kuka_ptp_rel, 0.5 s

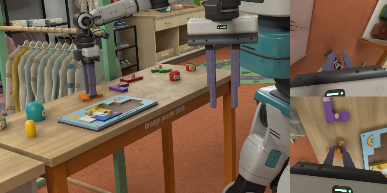R joints 80 45 -91 58 -92 80 -3, 571 -401 27, 0 0 -100, -27 96 0, 29. L joints 127 77 -121 119 -80 91 105, 369 362 173, 0 0 -100, 91 -42 0, 29. Torso joints 356. Camera 692 1131 430, -20 -94 -28, -97 23 -7

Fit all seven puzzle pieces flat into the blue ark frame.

R: PTP_REL {A1 -0.14, A2 0.43, A3 0.14, A4 0.46, A5 0.11, A6 -0.41, A7 0.00}
R: GRIP(0.5)
